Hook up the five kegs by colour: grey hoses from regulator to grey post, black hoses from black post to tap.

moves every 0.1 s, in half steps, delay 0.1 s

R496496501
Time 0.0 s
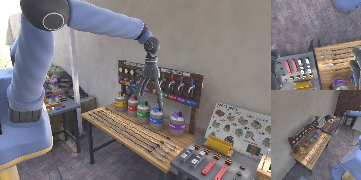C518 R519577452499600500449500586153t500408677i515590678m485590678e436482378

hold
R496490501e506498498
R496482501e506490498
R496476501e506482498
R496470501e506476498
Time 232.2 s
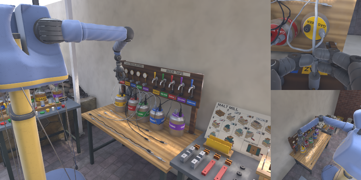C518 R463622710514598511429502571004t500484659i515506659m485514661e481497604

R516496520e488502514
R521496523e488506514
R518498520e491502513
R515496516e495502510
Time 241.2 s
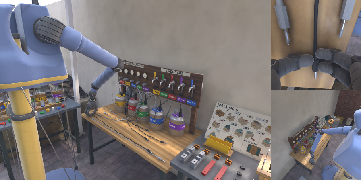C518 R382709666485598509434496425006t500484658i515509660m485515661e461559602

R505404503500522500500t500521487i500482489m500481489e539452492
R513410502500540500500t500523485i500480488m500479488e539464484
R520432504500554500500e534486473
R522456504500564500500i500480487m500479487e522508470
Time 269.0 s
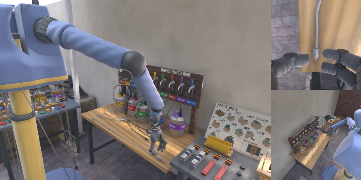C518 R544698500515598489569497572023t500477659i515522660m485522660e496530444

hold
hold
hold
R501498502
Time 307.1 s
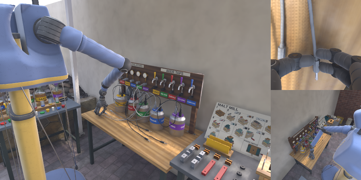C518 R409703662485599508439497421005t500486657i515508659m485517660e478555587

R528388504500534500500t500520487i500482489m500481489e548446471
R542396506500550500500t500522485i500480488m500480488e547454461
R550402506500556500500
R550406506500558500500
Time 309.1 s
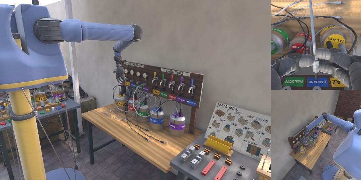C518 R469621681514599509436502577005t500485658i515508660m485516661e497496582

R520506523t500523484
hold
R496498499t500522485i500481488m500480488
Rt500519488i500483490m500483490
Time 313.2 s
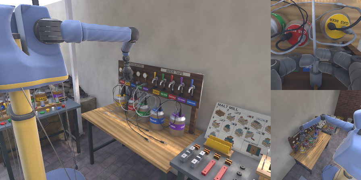C518 R483622696510599506433502575005t500485658i515508660m485516661e492498590

Rt500491500i500514500m500506499
R498496501t500491502i500512501m500506501
Rt500496501i500505500
Rt500499500i500501500m500501500
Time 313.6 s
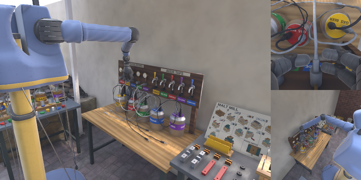C518 R484622696510599506434502575024t500476659i515522660m485522660e492498590

Rt500501500i500499500
hold
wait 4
R496500499
hold
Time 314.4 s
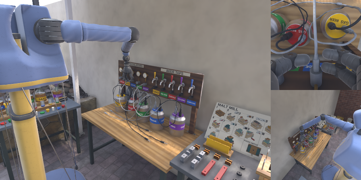C518 R484622696510599506434502575023t500477659i515522660m485522660e492498590

hold
R494494495
R474480476
R456468451500502500500
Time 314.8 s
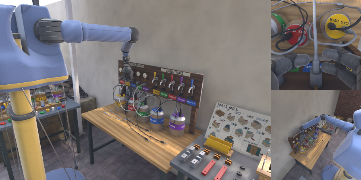C518 R483622696510599506434502575023t500477659i515522660m485522660e492498590

R452462418500508500500e536480447
R464466394500518500500
R487480379500526500500e544478418
R508496372501534502500e542468412
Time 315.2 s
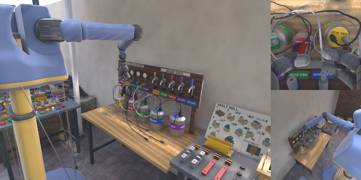C518 R475615679511599506439502579023t500477659i515522660m485522660e500494577

R518506373501536502500e541478406
R520514373500538500500e540502398
R524526378500538500500e534522404
R529536381500538500500e531528401
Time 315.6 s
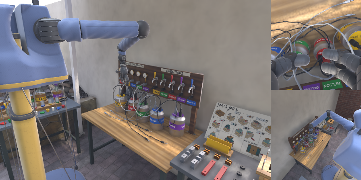C518 R478617650513599505462500593023t500477659i515522660m485522660e509489556

R531548386500536500500e526536405
R534560390500538500500e522542406
R536566397500538500500e515544412
R535570402499534498500e512546415
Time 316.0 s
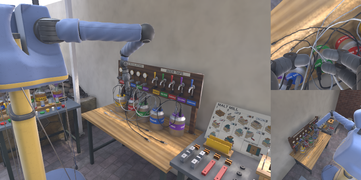C518 R486627625514599502491499600023t500477659i515522660m485522660e515496535

R534566412499532498500e507544425
R532562419499530498500e504554422
R533562417501530498500
R536568410501532498500
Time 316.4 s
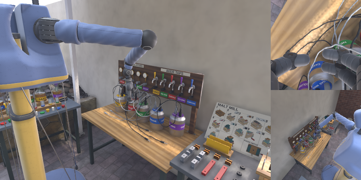C518 R495643605515599498516499599023t500477659i515522660m485522660e517507517

R538572405501536498500
R538574403501536498500e491538421
R538572403501534498500e489532428
R538572405501536498500e487534429
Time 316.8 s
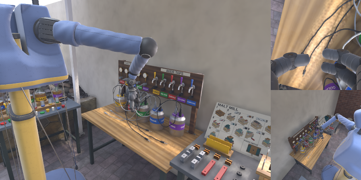C518 R503659584515599495541498591023t500477659i515522660m485522660e515516499

R541576406501536498500e484538434
R542580412501534498500e484538446
R544588432499528498500
R547598461499522498500
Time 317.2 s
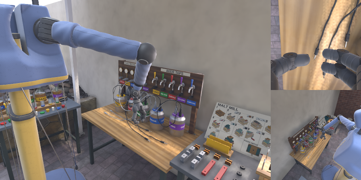C518 R513677563514599491564497577023t500477659i515522660m485522660e512524486

R541590492501514498500e491552526
R531570512
R518542518
R505514511
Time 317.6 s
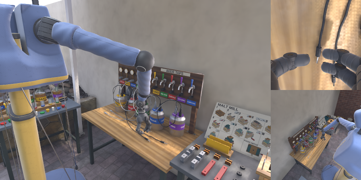C518 R522697559514598489573497569023t500477659i515522660m485522660e510534490

hold
hold
hold
hold
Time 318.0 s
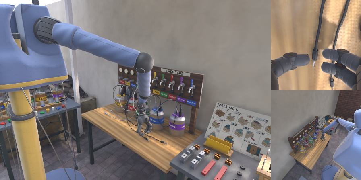C518 R523699560514598490572497569023t500477659i515522660m485522660e510536492

hold
hold
R498496501
hold
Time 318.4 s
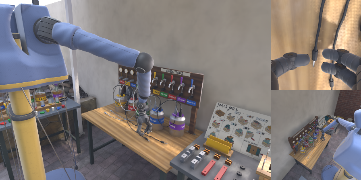C518 R523699561514598490572496569023t500477659i515522660m485522660e510536492

R498496501
hold
R498500501500502500500
R501520496500506500500
R503542491499508498500
R504548493499506498500e492532521
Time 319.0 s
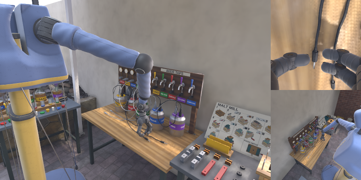C518 R524703560514598489574497567023t500477659i515522660m485522660e510538492

R501538498
R498520501
hold
R496498499500500500500
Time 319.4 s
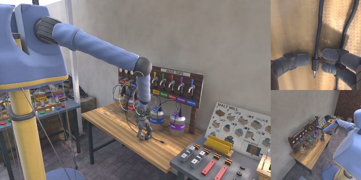C518 R525710559514598489576496565023t500477659i515521660m485522660e508543496

hold
Rt500504500i500496501m500496500
Rt500505500m500495500
Ri500495500m500495500
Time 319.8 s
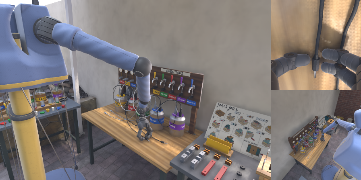C518 R524710559514598489576496565020t500478659i515520660m485521660e508543496

R498496499t500504500i500495500m500495500
Rt500503500i500495500m500495500
Rt500503500i500496501m500495500
Rt500498500i500495501m500500499
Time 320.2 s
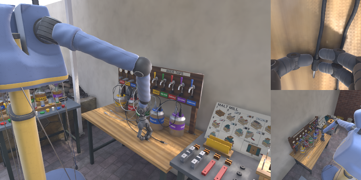C518 R524710559514598489576497565010t500483659i515514660m485515660e508543495

Rt500498499i500495500m500501499
Ri500494500
Ri500494499m500501500
Ri500495500
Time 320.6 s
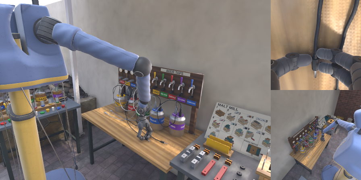C518 R524710559514598489576497565010t500480659i515510660m485516660e508543495

Rt500510495i500494496m500494497
Rt500519490i500488492m500487493
Rt500525484i500483487m500481489
R498498501t500522486i500483488m500482490
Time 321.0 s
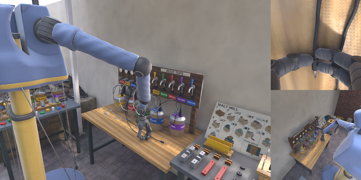C518 R524710559514598489576497565007t500483658i515509660m485515659e508543495

Rt500519489i500485490m500484492
Rt500518489i500485491
R498500501t500520487i500483489m500483491
Rt500522485i500481488m500481490
Rt500523484i500480487m500480489
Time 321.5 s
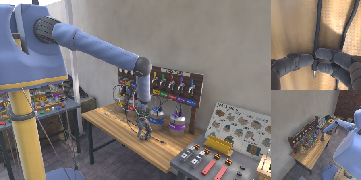C518 R524710559514598489576497565006t500484658i515509660m485515660e508543496

hold
hold
hold
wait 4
R496464499
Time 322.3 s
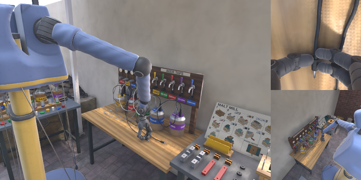C518 R524710559514598489576497565006t500484658i515509660m485514660e508543496

R493426496e510460472
R482398482t500522486i500481489m500482490e512440450
R471386473500496500500t500524484i500480487m500480489e508434437
R482378482498478501500m500480488e508428443
